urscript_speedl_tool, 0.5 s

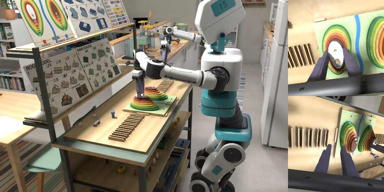R 121 501 1809, -18 87 -47, -32 -50 -81, 26. L -44 598 1497, 0 100 0, 39 0 92, 39. Base. Camera 1574, -1 38 93, 100 4 0

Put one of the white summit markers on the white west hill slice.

speedl(in_tool([0.000, 0.000, 0.000, 0.00, 0.00, 0.00]), a=5) # right
rq_move(203) # right
speedl(in_tool([0.000, 0.000, -0.006, -0.01, 0.00, -0.02]), a=5) # left
rq_move(145) # left
set_base([0.000, 0.000, 0.000])
